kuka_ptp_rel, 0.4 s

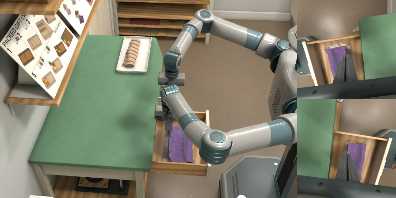R joints 103 24 -101 95 101 -84 -20, 622 -82 913, 1 0 -100, -100 0 -1, 2. L joints 101 32 -98 98 98 -87 -26, 623 153 912, 0 1 -100, 100 -1 0, 2. Torso joints 606. Base. Camera 602 1268 2195, 7 -72 -69, -100 -8 -2

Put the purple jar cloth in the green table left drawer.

R: PTP_REL {A1 0.26, A2 1.33, A3 -0.97, A4 6.14, A5 -0.73, A6 1.68, A7 4.60}
R: GRIP(0.0)
L: PTP_REL {A1 -0.63, A2 2.06, A3 0.10, A4 6.11, A5 -0.63, A6 0.96, A7 4.15}
L: GRIP(0.0)
